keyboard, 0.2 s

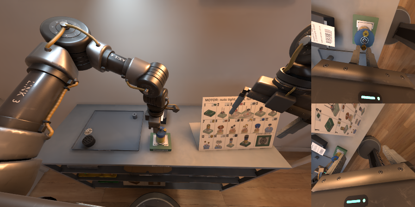R 299 248 196, 0 100 0, 70 0 -71, 110. L 1 443 298, 0 100 0, -13 0 -99, 19. Base. Camera 588, 0 67 74, 100 0 0

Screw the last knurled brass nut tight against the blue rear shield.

L> s3 q24 z10
